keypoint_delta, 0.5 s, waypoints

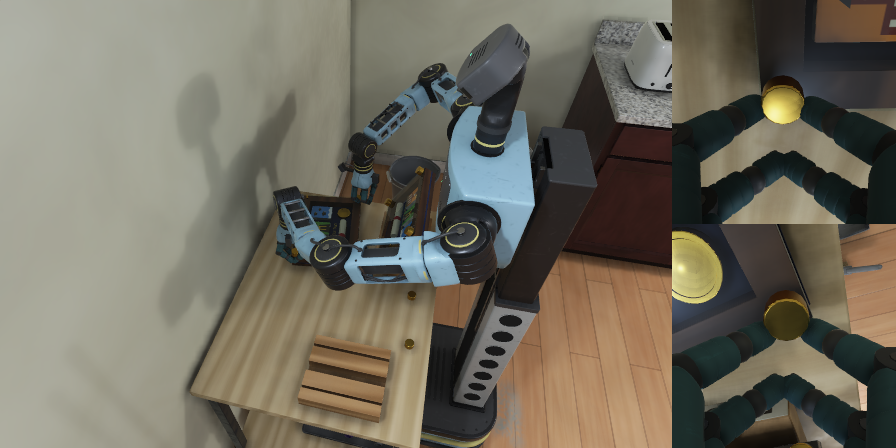R 75 1031 1080, 5 100 -2, 48 -1 88, 13, tips 18 -12 129, 19 17 131, -19 5 127, -19 -5 127. L -148 1029 837, -1 100 -6, 99 0 -12, 16, tips 18 15 129, 19 -17 131, -19 -5 125, -19 5 125. Base. Camera 1089, -2 73 68, 100 2 0

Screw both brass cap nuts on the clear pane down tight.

R500498500490500483507501514t500488501i500511500m500513502r500488502 L501499501517500499485500503t500511501i500490500m500488502r500512502 B500500500
